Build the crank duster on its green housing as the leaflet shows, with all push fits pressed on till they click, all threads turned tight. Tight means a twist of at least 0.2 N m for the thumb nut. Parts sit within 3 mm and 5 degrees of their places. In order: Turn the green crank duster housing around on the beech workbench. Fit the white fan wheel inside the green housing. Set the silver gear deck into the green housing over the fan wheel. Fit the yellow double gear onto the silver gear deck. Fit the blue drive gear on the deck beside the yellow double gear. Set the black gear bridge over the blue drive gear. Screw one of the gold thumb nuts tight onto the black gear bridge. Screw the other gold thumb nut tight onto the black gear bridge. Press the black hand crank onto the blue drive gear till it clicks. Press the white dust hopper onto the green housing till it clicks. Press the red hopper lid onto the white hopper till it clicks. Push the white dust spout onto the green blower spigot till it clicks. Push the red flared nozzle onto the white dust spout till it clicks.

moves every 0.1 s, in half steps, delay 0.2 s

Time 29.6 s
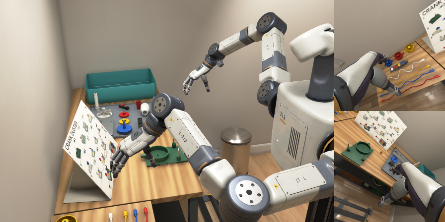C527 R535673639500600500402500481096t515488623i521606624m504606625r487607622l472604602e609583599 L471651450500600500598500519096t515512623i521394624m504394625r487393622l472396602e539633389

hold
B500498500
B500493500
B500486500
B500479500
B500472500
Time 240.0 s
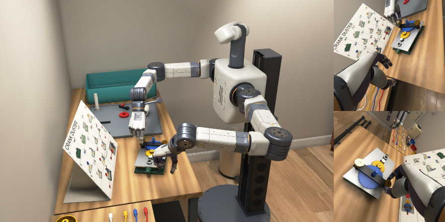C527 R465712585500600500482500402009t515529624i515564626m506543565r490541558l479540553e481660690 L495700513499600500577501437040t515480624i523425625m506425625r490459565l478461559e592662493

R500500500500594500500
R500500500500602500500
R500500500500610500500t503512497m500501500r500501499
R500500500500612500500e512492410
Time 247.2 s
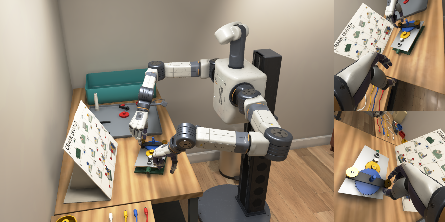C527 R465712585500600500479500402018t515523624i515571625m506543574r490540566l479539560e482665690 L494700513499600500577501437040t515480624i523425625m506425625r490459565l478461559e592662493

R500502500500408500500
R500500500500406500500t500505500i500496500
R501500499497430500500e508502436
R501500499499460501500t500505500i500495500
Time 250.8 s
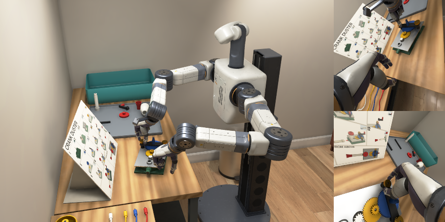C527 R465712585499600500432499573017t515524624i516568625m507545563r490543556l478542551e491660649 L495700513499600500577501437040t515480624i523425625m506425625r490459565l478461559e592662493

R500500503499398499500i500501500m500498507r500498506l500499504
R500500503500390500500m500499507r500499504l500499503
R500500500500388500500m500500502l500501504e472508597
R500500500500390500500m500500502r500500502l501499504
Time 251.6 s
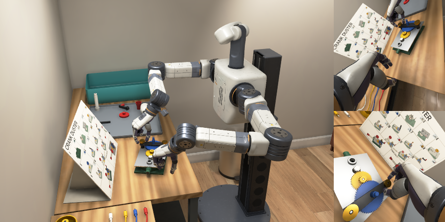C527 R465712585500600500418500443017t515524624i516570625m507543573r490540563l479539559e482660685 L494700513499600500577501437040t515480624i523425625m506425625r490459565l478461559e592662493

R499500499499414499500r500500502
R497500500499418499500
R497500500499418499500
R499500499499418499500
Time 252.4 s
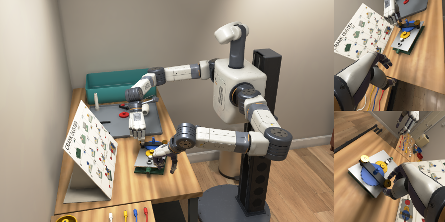C527 R465712585501600500533500406018t515524624i516570625m507544574r490540566l479539559e482671680 L494700513500600500577500437040t515480624i523425625m506425625r490459565l478461559e592662493

R500500500500476500500t500505500i500495500
R500500500500498500500t500501500i500495500
R500500500500518500500t500502499i500498499
R499500501500534500500t500507498i500493498m500500499r500500499l500500499
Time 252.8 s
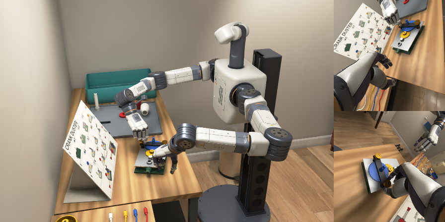C527 R465712585501600500562499422012t515527625i515566626m507544574r490540566l479539559e483671673 L494700513500600500577501437040t515480624i523425625m506425625r490459565l478461559e592662493

R499500501500554500500t501513497i501490497m500500497r500500497l501500497e492492555
R499500501501574501500t502514497i502488497e491470565
R499500501500586500500i502488497m500500497r500500497
R500500500500586500500i502487496m500500497r500500497l501500497
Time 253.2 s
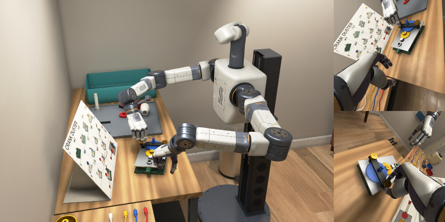C527 R465712585501600500535500406010t514529624i515564625m507544572r490540564l479539558e482669684 L494700513500600500577501437040t515480624i523425625m506425625r490459565l478461559e592662493

R500500500500582500500m500500497
R501500501500582500500m500500497r500500497e499474510
R501500501500584500500i501488496m500500497r500501497l500500498e501508496 Le499498499
R500500500499590499500
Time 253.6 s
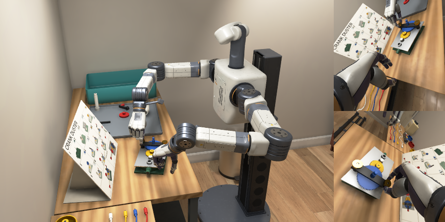C527 R465712585500600500475500403010t515529624i516564625m507544568r490540561l479539555e481661690 L494700513499600500577501437040t515480624i523425625m506425625r490459565l478461559e592662493

R500500500500598500500m500500497r500501498l500501498
R501500499501606501500
R500500497500610500500m500501497r500501498
R499500499500614500500
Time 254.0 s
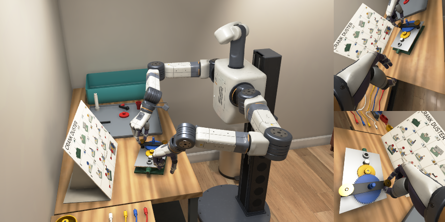C527 R465712585500600500420500440010t515529624i515565625m507544565r490541558l479540552e482662682 L494700513500600500577500437040t515480624i523425625m506425625r490459565l478461559e592662493

R500500500500614500500r499501499l500501499e523502393
R500500500503612500500
R500500500503612500500e536492397
R500500500501610499500t503511497i502490498r500501499l500501500e540486404
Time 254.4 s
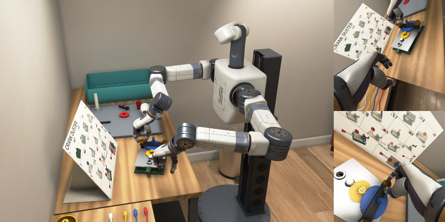C527 R465712585499600499402500518010t514529624i515564625m507545563r490542556l479541551e486663662 L494700513500600500577500437040t515480624i523425625m506425625r490459565l478461559e592662493

R500498500501584499500t501505499i500496499
R501500499501548499500t500499500i500501500r500499500l500499500e521498460
R500502500501516499500t501497500i500503500r500499500l500499500
R501500501501496499500t501496500i500504500
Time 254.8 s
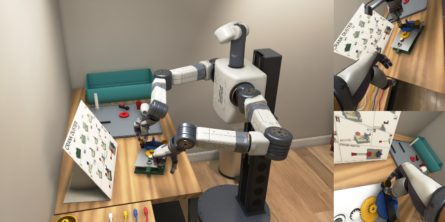C527 R465712585499600500434500575011t513528624i515565625m507545563r490543556l478542551e492661647 L495700513500600500577500437040t515480624i523425625m506425625r490459565l478461559e592662493

R501500501501476499500t501497500
R500500500500460500500t500497500i500501500m500499503r500499502l501500502
R500500500499434499500i500501500m500499507r500499504l501499505e474482552
R500500500499408499500t501499500m500498507r500499507l500500504
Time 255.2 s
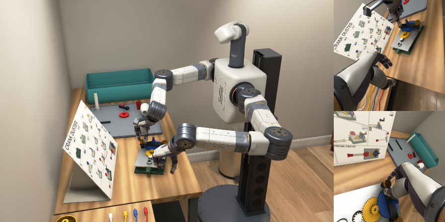C527 R465712585499600501429499570017t514525624i515569625m507545563r490541556l478541551e491660650 L495700513500600500577501437040t515480624i523425625m506425625r490459565l478461559e592662493

R501500501500392500500t501500500m499499507l500499502
R501500501500390500500m499500502r500500504l500500502e468510602
R500500500500390500500m500500502r500500502
R500500500499390499500m500500502r500500502
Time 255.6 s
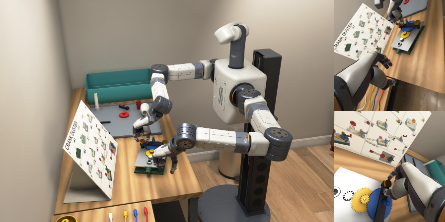C527 R465712585500600500400499509017t515523624i515570625m506543571r490540563l478540555e484658668 L494700513499600500577501437040t515480624i523425625m506425625r490459565l478461559e592662493

R499500501499392499500r500500502l501500502e489508588
R499500501499396499500
R499500499499404499500m500501501
R499500499499414499500m500501501l500500501
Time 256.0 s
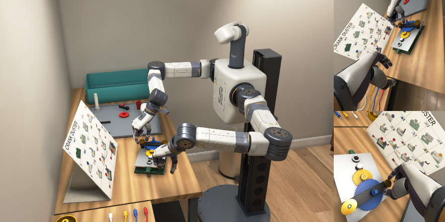C527 R465712585500600501424500435017t515523624i515570625m506543573r490540565l479540558e482660686 L494700513499600500577501437040t515480624i523425625m506425625r490459565l478461559e592662493

R497500500499418499500
R497500500499418499500
R497500500499418499500
R499500499500414500500
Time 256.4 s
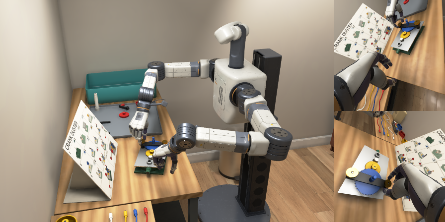C527 R465712585500600500478500402018t515523624i515570625m506543574r490540566l479540559e482666690 L494700513499600500577501437040t515480624i523425625m506425625r490459565l478461559e592662493

R500502497500408500500
R501502499500408500500t500505500i500495500
R501500499497430500500e508498439
R500500500499460501500t500505500i500495500
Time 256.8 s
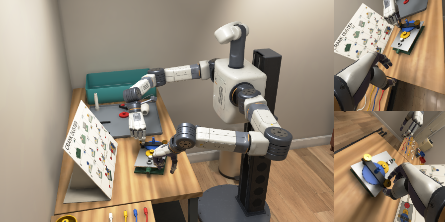C527 R465712585501600500541500409018t515524624i515570625m506543574r490540566l478540559e483672678 L494700513500600500577500437040t515480624i523425625m506425625r490459565l478461559e592662493

R499498501501482501500t500500499i500495500
Rt500501500i500499500
R500500500500500500500t500505499i501495499r500500499
Rt501511498i502490497m500500497r500500497l500500498
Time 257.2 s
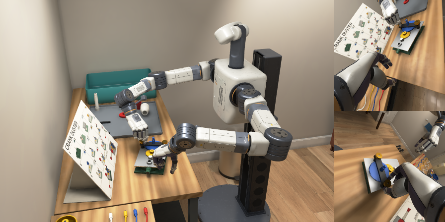C527 R465712585501600500564500423012t515527624i515565626m506543574r490540566l478540559e484670672 L494700513499600500577501437040t515480624i523425625m506425625r490459565l478461559e592662493

Rt501513497i502487496
R500500500500506500500m500500497r500500497l501500497
R500500500500514500500t501513497i502487496m500500497r500500497l501501498
R500500500500528500500m500500497l501501498
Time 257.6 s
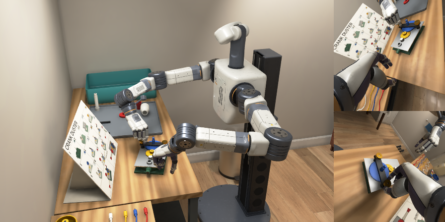C527 R465712585501600500564499423010t515529624i516564625m506544571r490540563l478540557e483670673 L494700513499600500577501437040t515480624i523425625m506425625r490459565l478461559e592662493

R500500500500542500500i501487496m500500497r500500497l500500498
R500500500500564500500m500500497l500500498e492486561
R500500500500584500500m500500497r500501497l500500498
R499500501500586500500e495458555
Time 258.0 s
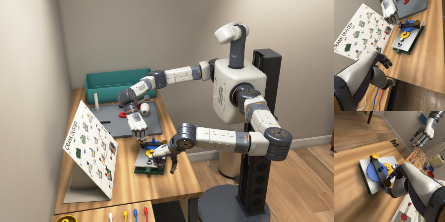C527 R465712585500600500542500409010t514529624i516564625m507544568r490540560l479540554e482670682 L494700513499600500577501437040t515480624i523425625m506425625r490459565l478461559e592662493

R500500500500582500500t502513496m500500497r500501498l500501498
R500500500500580500500
R501500501499582499500m500501498r500501498e499498504
R500500500499588499500e500524489 Le500506500
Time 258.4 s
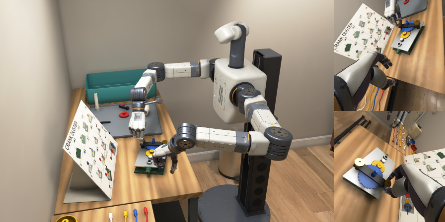C527 R465712585500600500482500402009t515529624i515564625m507544564r490541558l478541552e481660690 L495700513500600500577501437040t515480624i523425625m506425625r490459565l478461559e592662493

R500500500500594500500
R500500500501602501500t503512497r499502499l500501499
R500500500501608501500
R499500499500610500500
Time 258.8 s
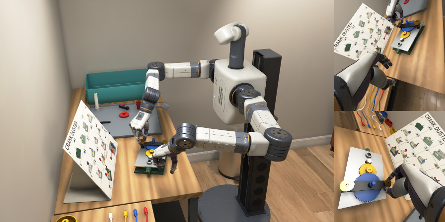C527 R465712585500600500426500433010t515530624i515565625m507545563r490542556l478541551e482662684 L494700513500600500577500437040t515480624i523425625m506425625r490459565l478461559e592663493

R499500499500612500500e519498400
R500500500500614500500
R501500499503612500500e533496397
R501500499501614499500e539488397
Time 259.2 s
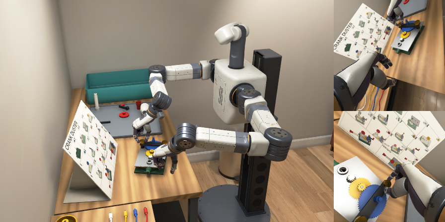C527 R465712585500600499400500507010t515529624i515564625m507545563r490543555l478542551e485663665 L494700513500600500577500437040t515480624i523425625m506425625r490459565l478461559e592662493

R501500499501598499500t502508498i501493498e539490414 Le500498500
R501500501501566499500t501501500i500499500
R501500501501532499500t502498500i500501500
R500500500501506499500t502496500i500503500e505494491 Le500502500
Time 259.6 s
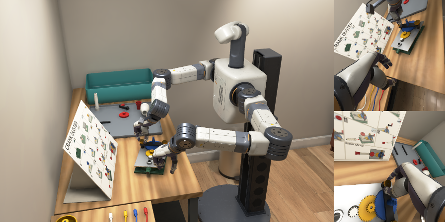C527 R465712585499600499431500573011t513529624i515564625m507545563r490543555l478542551e492661648 L495700513500600500577500437040t515480624i523425625m506425625r490459565l478461559e592662493

R501502499501486499500t502496500i500504500
R503500500501470499500
R500500500500448500500m500499503r500498502l500498502
R499500501500420500500i500501500m500499507r500499504l500499503
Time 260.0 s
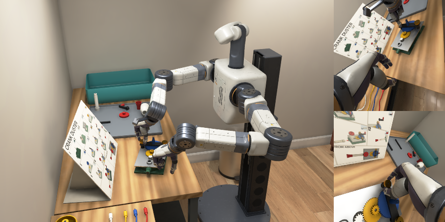C527 R465713585500600500432499573017t515524624i515568625m507545563r490543555l478542551e491660649 L495700513499600500577501437040t515480624i523425625m506425625r490459565l478461559e592662493

R499500501500400500500m500498507r500498507l500499504e465478588
R500500503499392499500m500500506l501497504
R501500501499390499500m500500502r500499503l501498504e472486600
R500500500500390500500m500500502r500500502l501499504
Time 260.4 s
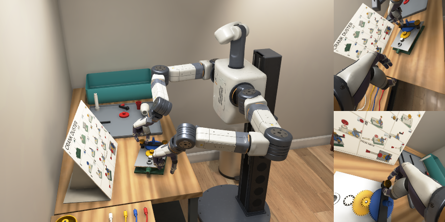C527 R465713585499600500402499520017t515523624i515570625m507543570r490541561l478541554e485657666 L494700513499600500577501437040t515480624i523425625m506425625r490459565l478461559e592662493

R500500500500390500500m500500502r500500502
R500500500499392499500r500500502e492508580
R500500500499398499500m499501502r500500502l500500501e497492562
R497498500499410499500e501468537
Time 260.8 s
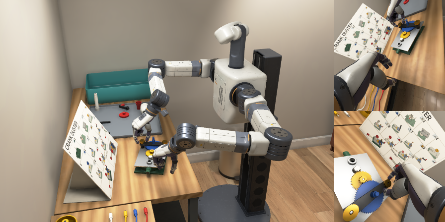C527 R465713585500600501419500442018t515523624i515570625m507543572r490541564l478539559e482657685 L495700513499600500577501437040t515480624i523425625m506425625r490459565l478461559e592662493

R496498499499420499500e501484520
R497498497499426499500m500500501r500499501
R499500499499424499500
R497502500499424499500
